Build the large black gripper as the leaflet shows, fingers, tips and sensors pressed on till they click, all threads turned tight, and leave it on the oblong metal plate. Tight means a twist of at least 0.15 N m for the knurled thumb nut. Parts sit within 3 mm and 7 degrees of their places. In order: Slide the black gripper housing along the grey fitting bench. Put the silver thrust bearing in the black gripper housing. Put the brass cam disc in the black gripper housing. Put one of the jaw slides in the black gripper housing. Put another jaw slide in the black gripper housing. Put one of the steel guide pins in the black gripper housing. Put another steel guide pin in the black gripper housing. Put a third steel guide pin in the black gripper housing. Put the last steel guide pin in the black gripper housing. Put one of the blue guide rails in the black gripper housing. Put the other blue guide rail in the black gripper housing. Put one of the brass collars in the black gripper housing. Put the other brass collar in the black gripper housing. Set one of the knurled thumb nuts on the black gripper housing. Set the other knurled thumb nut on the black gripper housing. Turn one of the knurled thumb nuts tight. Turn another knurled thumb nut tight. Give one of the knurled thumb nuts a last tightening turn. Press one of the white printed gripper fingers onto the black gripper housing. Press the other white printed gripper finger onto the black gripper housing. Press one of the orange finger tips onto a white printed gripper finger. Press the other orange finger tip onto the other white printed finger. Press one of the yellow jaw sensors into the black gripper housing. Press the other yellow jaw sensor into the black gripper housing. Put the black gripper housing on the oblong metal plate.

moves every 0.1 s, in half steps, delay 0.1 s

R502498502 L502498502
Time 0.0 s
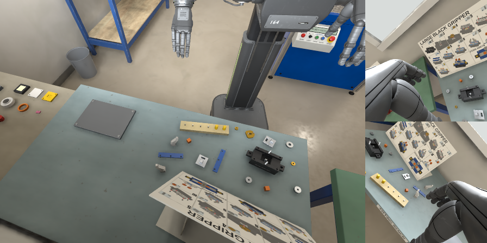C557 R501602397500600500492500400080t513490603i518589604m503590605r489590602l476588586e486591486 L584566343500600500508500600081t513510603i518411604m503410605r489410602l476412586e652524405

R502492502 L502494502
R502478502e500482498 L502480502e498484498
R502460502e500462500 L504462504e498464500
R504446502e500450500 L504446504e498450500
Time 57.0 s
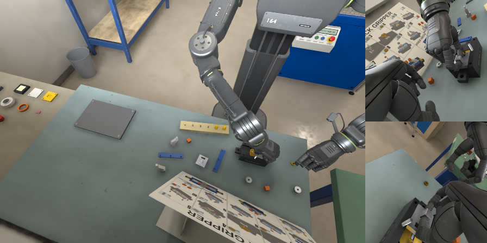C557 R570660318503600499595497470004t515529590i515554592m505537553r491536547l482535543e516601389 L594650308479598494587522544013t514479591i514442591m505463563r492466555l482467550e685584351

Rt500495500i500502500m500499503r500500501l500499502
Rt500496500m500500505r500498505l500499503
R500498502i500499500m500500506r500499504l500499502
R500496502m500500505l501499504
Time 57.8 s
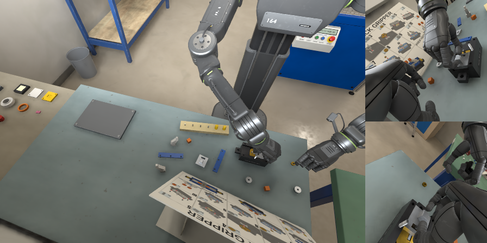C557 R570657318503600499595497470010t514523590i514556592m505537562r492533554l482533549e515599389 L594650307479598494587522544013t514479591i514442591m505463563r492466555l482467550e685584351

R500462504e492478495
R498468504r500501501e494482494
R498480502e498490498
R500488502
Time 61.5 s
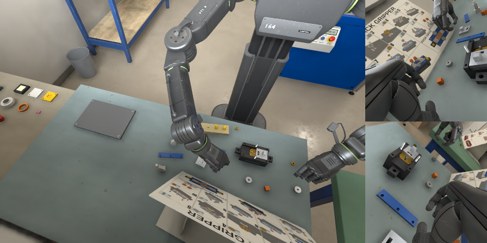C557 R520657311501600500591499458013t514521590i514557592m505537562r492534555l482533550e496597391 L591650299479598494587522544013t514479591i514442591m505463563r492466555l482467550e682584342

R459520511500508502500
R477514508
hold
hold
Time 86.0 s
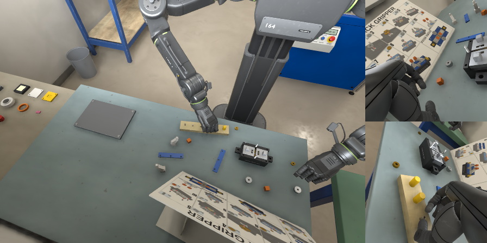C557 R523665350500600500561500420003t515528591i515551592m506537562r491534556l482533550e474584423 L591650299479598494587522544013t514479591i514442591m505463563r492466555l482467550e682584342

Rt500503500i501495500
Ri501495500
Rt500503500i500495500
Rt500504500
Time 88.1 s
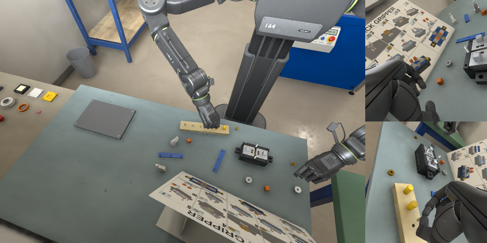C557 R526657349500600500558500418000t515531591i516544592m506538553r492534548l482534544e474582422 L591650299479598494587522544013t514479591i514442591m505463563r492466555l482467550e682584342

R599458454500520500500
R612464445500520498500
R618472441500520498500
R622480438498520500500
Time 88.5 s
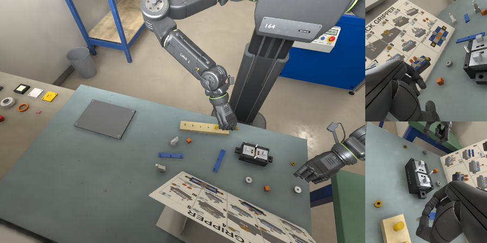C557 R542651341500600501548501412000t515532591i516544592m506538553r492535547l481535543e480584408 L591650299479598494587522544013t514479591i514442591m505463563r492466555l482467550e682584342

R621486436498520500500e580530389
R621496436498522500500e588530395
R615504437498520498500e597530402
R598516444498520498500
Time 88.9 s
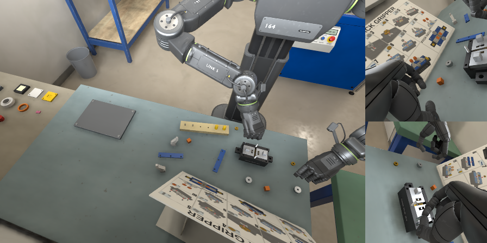C557 R563649330500600501537501407000t515532591i516544592m506538553r492535547l481535543e494590390 L591650298479598494587522544013t514479591i514442591m505463563r492466555l482467550e682584342

R575526454498520500500
R540532473498520500500
R511532489498520500500
R496522498
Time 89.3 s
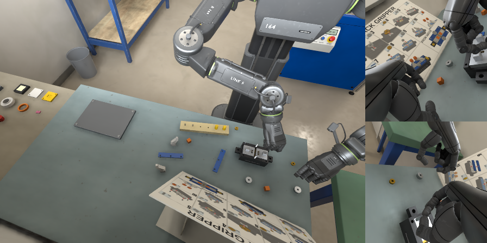C557 R575653323501600501526500403000t515532591i516544592m506538553r492535547l481535543e504595383 L591650298479598494587522544013t514479591i514442591m505463563r492466555l482467550e682584342

R492512503
hold
R498502502500502500500
hold
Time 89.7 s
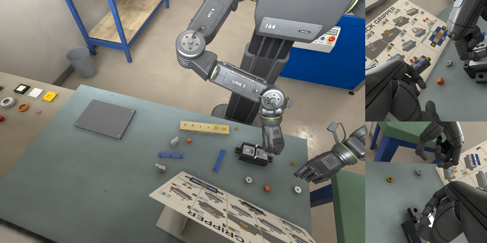C557 R574655322501600500522500402000t515532591i516544592m506538553r492535547l481535543e504596383 L591650299479598494587522544013t514479591i514442591m505463563r492466555l482467550e682584342

hold
hold
R498498504500500502500
R498498504500500504500
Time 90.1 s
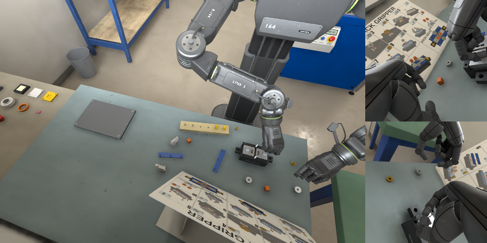C557 R574656322500600500521500402000t515532591i516544592m506538553r492535547l481535543e504596383 L591650298479598494587522544013t514479591i514442591m505463563r492466555l482467550e682584342

R498500504
R498502502500500504500
R498504502
R498504502
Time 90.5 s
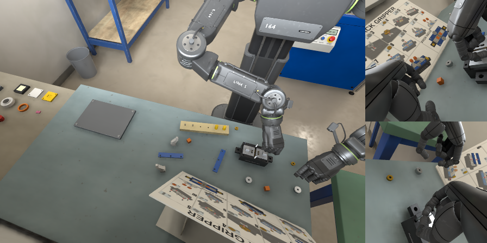C557 R574656323498600500521501402000t515532591i516544592m506538553r492535547l481535543e505596383 L591650298479598494587522544013t514479591i514442591m505463563r492466555l482467550e682584342

R500504504
R500504504
hold
hold
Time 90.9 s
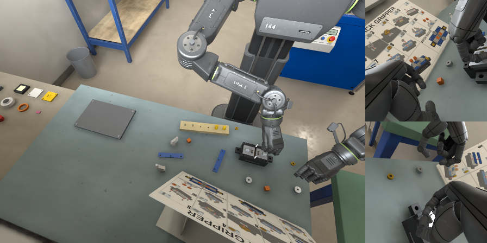C557 R574657323498600500521501402000t515532591i516544592m506538553r492535547l481535543e505597383 L591650298479598494587522544013t514479591i514442591m505463563r492466555l482467550e682584342

hold
R498502502
R498506502t500504497i500497498r500501500
Rt500501499i500499499
R500502502t500499500i500501500r500499500
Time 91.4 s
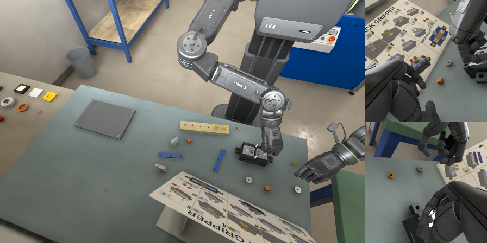C557 R574658323498600500521501402000t515532590i516544592m506538553r492536547l481535543e505597383 L591650298479598494587522544013t514479591i514442591m505463563r492466555l482467550e682584342

Rt500498500r500499500
Rt500497500i500502500
Rt500494500i499508500m500499504r500500502l501499502
Rt500496500m500500505r500499503l501498503
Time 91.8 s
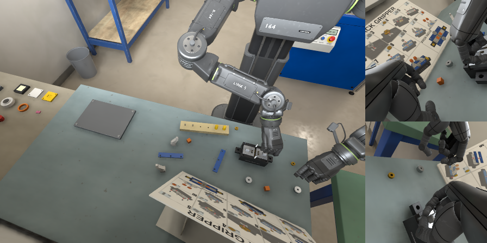C557 R574658323498600500521501402001t515529590i516547592m506537553r492535548l482535543e505597383 L591650298479598494587522544013t514479591i514442591m505463563r492466555l482467550e682584342

Rt500498500m500500505l500498505
Rm500500505r500499505l500499503
Rm500499504
R498496502500498500500m500499504l501500501
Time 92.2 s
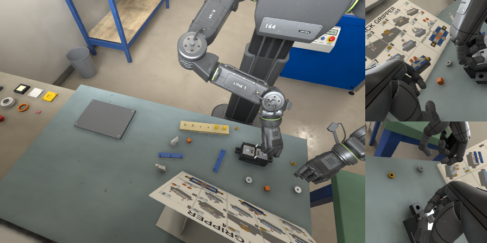C557 R574658323498600500521501402005t515526590i515552592m506537560r492533553l482533547e505597383 L591650298479598494587522544013t514479591i514442591m505463563r492466555l482467550e682584342

R489484507500492498500r500500502l500500501
R477472512500484498500l500500501
R457466519500480498500l500500502e454466524
R440470527500478500500e441458535
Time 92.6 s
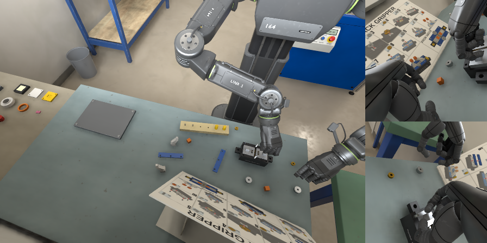C557 R571654324499600500528501404005t515527590i515552592m506536562r492533555l482533549e501594385 L591650298479598494587522544013t514479591i514442591m505463563r492466555l482467550e682584342

R418474535500476500500
R401478542500476500500t500499500i499501500
R389484547500476498500
R384488549502476498500
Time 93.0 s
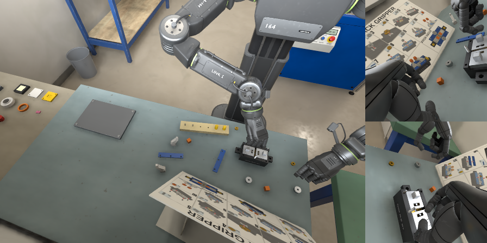C557 R555651330499600499541500409006t515526590i515553592m506536562r492533555l482533550e488588396 L591650298479598494587522544013t514479591i514442591m505463563r492466555l482467550e682584342

R380492550502476498500
R380496550502476500500e443454589
R380500552500476500500e453456586
R380504552500476500500e462464581
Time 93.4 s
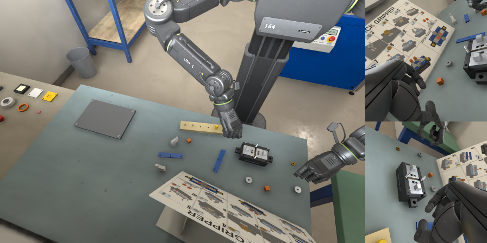C557 R535650338499600500554500416006t515526590i515553592m506536562r492533555l482533550e477580411 L591650299479598494587522544013t514479591i514442591m505463563r492466555l482467550e682584342

R380506550500478498500e468476583
R380510550502478498500e476492578
R381516547502476500500e483502568
R389522545500476500500
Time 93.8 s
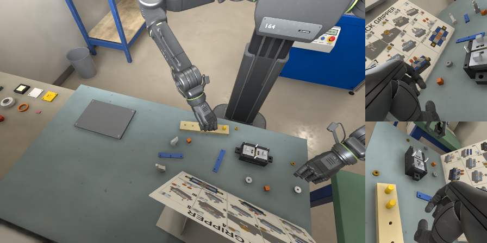C557 R514652346500600500565500424006t515526590i515553592m506536562r492533555l482533550e472578425 L591650299479598494587522544013t514479591i514442591m505463563r492466555l482467550e682584342

R407526539500476500500
R426530532500476500500
R452532522500476500500
R471530512500476500500
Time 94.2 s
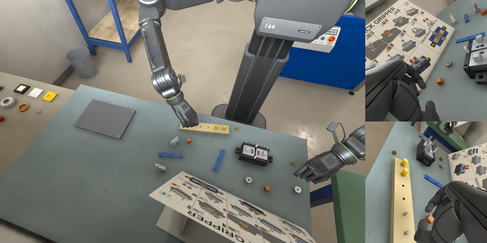C557 R500657352500600500575500433006t515526590i515553592m506536562r492533555l482533550e471581431 L591650299479598494587522544013t514479591i514442591m505463563r492466555l482467550e682584342

R487520507
R494510504
hold
hold
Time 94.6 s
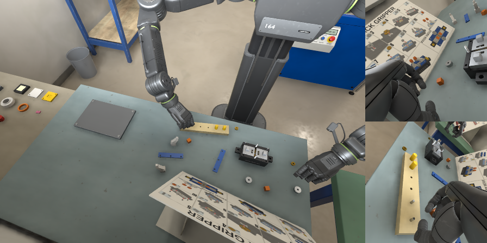C557 R498660352500600500579500439006t515526590i515553592m506536562r492533555l482533550e472582430 L591650299479598494587522544013t514479591i514442591m505463563r492466555l482467550e682584342

hold
R507510508
R509522511
R509524511
R506520506
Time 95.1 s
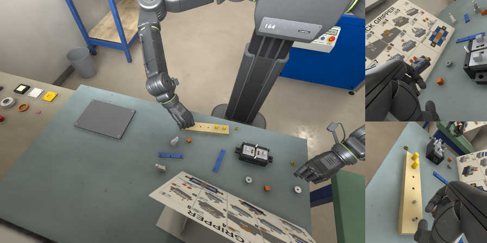C557 R499662353500600500579500439006t515526590i515553592m506536562r492533555l482533550e472583430 L591650299479598494587522544013t514479591i514442591m505463563r492466555l482467550e682584342

R502514504500498500500
R502510502
hold
hold
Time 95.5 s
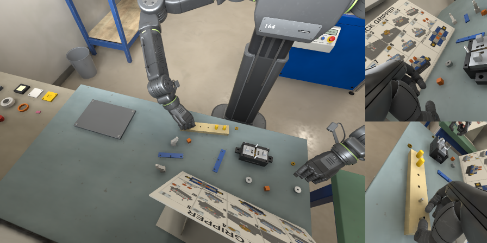C557 R499665354500600500580500439006t515526590i515553592m506536562r492533555l482533550e472584430 L591650299479598494587522544013t514479591i514442591m505463563r492466555l482467550e682584342

hold
Rt500503500i500497500
Rt500505500i501495500
Ri501495500
Ri501495500
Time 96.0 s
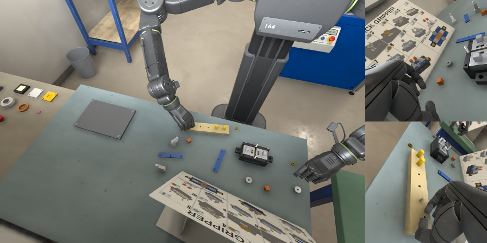C557 R499665354500600500580500439001t515530590i515549592m506536562r492533555l482533550e472585430 L591650299479598494587522544013t514479591i514442591m505463563r492466555l482467550e682584342

Rt500502500i500495500
Rt500502500i500495500
Rt500503500i500496499
Rt500499499i500499499
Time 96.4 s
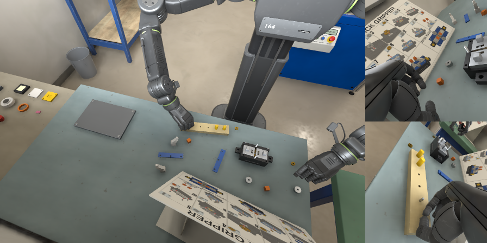C557 R499665354500600500580500439000t514531591i516545592m506536562r492533555l482533550e472584430 L591650299479598494587522544013t514479591i514442591m505463563r492466555l482467550e682584342

Rt501502498i501497498m500500499l500500499
Rt501504497i501496497m500500497r500500498l501500498
Ri501496498
Rt500503499i500497499m500500497r500500497l501500498
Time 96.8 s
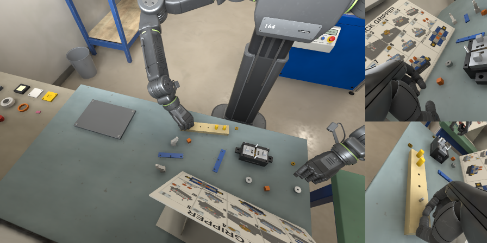C557 R499665354500600500580500439000t515531590i516544592m506536560r492533553l483533548e472584430 L591650299479598494587522544013t514479591i514442591m505463563r492466555l482467550e682584342

Rt500502499i500498499m500500497l500500498
hold
Rr500501499l500501499
hold
hold
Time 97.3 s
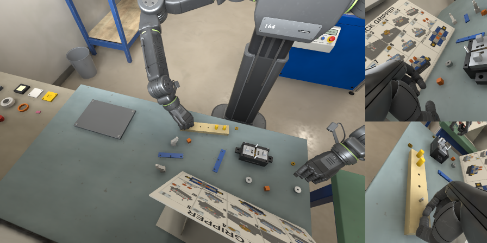C557 R500665354500600500580500439000t515531590i516544592m506536557r492534551l482534546e472584430 L591650299479598494587522544013t514479591i514442591m505463563r492466555l482467550e682584342

R502490502
R502478502
R504468500500504500500
R512462495500508500500
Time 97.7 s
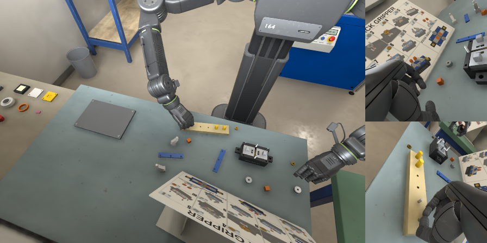C557 R500662353500600500579500439000t515531590i516544592m506536557r492534551l482534546e472583431 L591650299479598494587522544013t514479591i514442591m505463563r492466555l482467550e682584342

R531468482500516500500e499482490
R551474466500524500500e502482474
R574482450500530500500e508484447
R591486437500532500500
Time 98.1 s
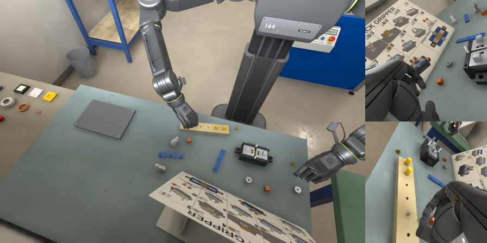C557 R507658349500600501571500430000t515531590i516544592m506536557r492534551l482534546e472580427 L591650299479598494587522544013t514479591i514442591m505463563r492466555l482467550e682584342

R605490430500532500500
R611490427498532500500
R612492425498532500500t501504499i501497499m500501499r499501499l500500499
R612492425498534498500i501496498
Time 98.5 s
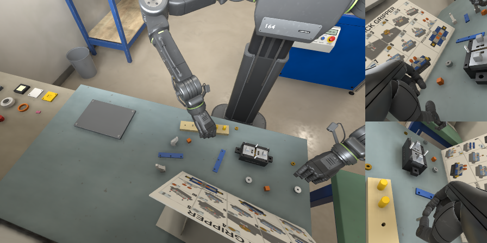C557 R524657336500600501557501418000t515531590i516544592m506537557r492534551l482534546e477579412 L591650298479598494587522544013t514479591i514442591m505463563r492466555l482467550e682584342

R610494425498534498500t501505498m500501498r500501498l500500498
R607496427498534500500i500495497m500500498r500501498
R595496436498534500500m500500498l500501498
R580498448498534500500t500506497i501495497m500500498r500501498
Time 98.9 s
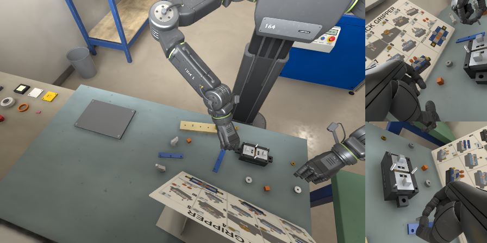C557 R542656324500600501540501408000t515531591i516544592m506537555r492536549l482534544e486584397 L591650298479598494587522544013t514479591i514442591m505463563r492466555l482467550e682584342

R561498461498534500500
R542498473498532500500e539522463
R525498484498522500500e526512476
R511498493498512500500t501505498i501496498
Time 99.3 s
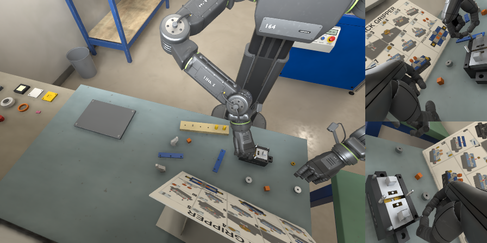C557 R551656318501600501523501403000t515532590i516544592m506537553r492536548l482535543e493588390 L591650298479598494587522544013t514479591i514442591m505463563r492466555l482467550e682584342

Rt501503499i501497499m500500501
Rm500500502r500499501l500499501
Rm500500503r500499502l501499502
Rt500503498
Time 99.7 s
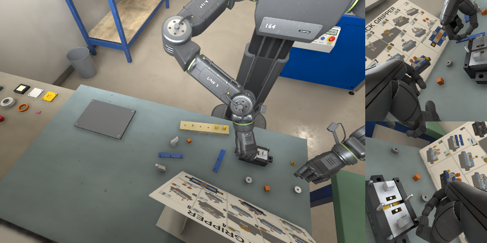C557 R551656318501600500521500402000t515532591i516544592m506537555r492535549l482534544e493589390 L591650299479598494587522544013t514479591i514442591m505463563r492466555l482467550e682584342

R500498502498500502500
R498498502
R498498502496500504500
R496500502496500506500
